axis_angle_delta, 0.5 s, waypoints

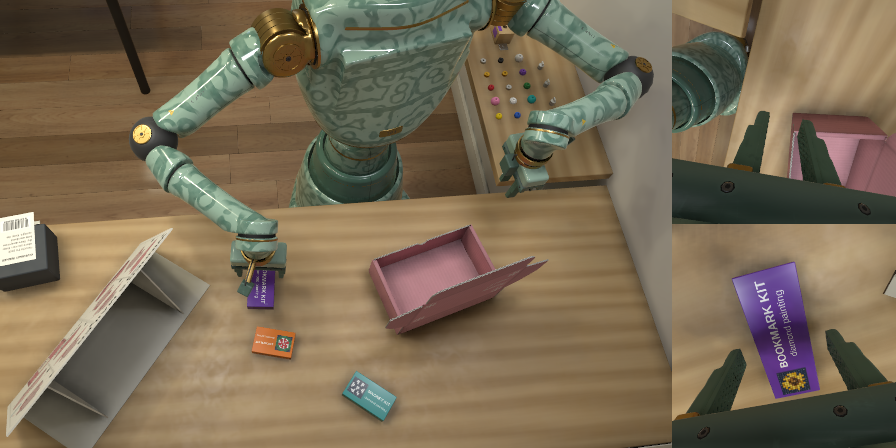R 377 -390 51, -2 -2 -100, -34 -94 2, 79. L 400 164 186, -1 0 -100, 99 -13 -1, 29. Base. Camera 815 -451 1243, -38 20 -91, 33 94 7

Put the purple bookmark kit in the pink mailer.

right position: -0.3 0.0 -3.4; rotation: -0.09 -0.86 -0.50 0.2; gripper: 6.9
left position: 0.0 0.0 0.0; rotation: -0.63 -0.05 -0.78 0.1
base: 0.0 0.0 0.0
